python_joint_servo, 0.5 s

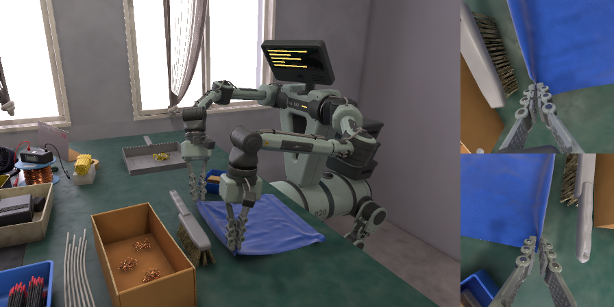R joints 99 -13 -103 45 115 -63 -35, 644 253 806, 11 40 -91, 99 -4 11, 8. L joints 83 56 -67 58 77 -97 -92, 646 514 804, 10 0 -100, -99 4 -10, 2. Torso joints 238. Camera 928 1109 1244, -39 -86 -32, -91 41 0
right.servo_j([1.732, -0.230, -1.796, 0.777, 2.012, -1.095, -0.618])
right.gripper.move(0.008)
left.servo_j([1.448, 0.975, -1.167, 1.014, 1.350, -1.688, -1.607])
left.gripper.move(0.002)
torso.move(0.238)

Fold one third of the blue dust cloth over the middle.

right.servo_j([1.757, -0.204, -1.799, 0.849, 1.996, -1.072, -0.573])
right.gripper.move(0.007)
left.servo_j([1.443, 1.010, -1.155, 1.073, 1.356, -1.684, -1.586])
left.gripper.move(0.000)
